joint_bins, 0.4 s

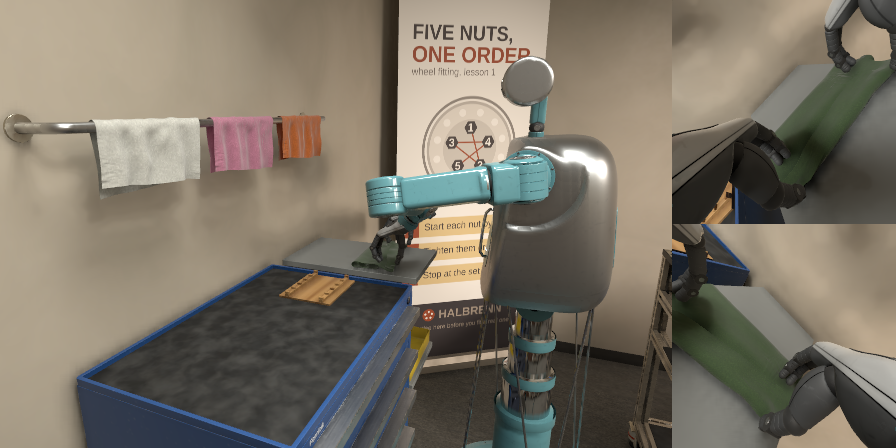R joints 63 47 -75 122 33 -77 67, 464 -156 996, 4 0 -100, 99 14 4, 56, tips 15 11 125, 21 82 125, 4 82 125. L joints 87 24 -105 120 36 -85 102, 427 46 992, 4 0 -100, -100 4 -4, 41, tips 15 -19 124, 21 -75 125, 4 -74 125. Torso joints 391. Base. Camera -27 1288 1439, 44 -86 -24, -89 -46 -1

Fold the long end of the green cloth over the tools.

126 127 128 121 131 132 124 149 128 128 128 128 128 128 128 128 128 128 128 126 123 133 134 127 109 128 128 128 128 128 128 128 128 128 129 128 128 128
